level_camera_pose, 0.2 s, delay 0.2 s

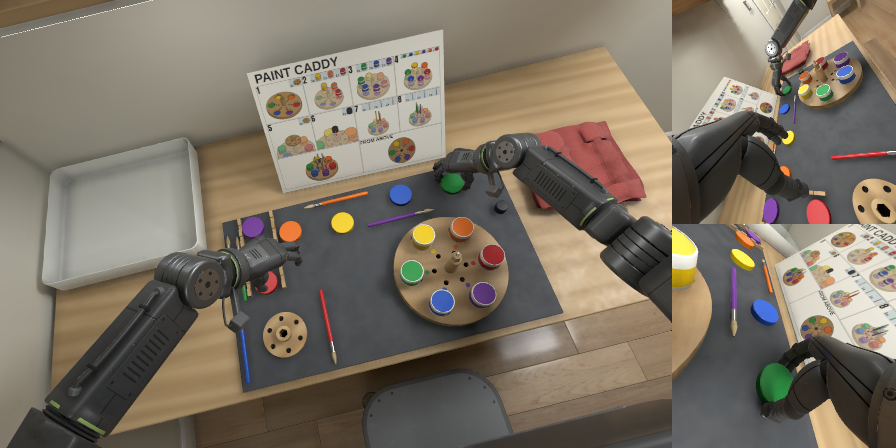R 198 873 477, 0 100 0, -89 0 46, 49, tips 13 6 105, 20 68 106, 5 68 105, -9 34 55, -18 33 50. L -165 682 204, 0 100 1, -73 1 -68, 61, tips 13 -2 105, 20 -76 105, 5 -76 106, -8 -33 55, -18 -33 50. Base. Camera 894, -8 91 40, 100 9 0
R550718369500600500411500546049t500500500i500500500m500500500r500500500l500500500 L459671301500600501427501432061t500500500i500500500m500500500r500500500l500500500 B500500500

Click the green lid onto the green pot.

R549712368501600500411501545031t504549482i497474493m499474491r500500496l502500496
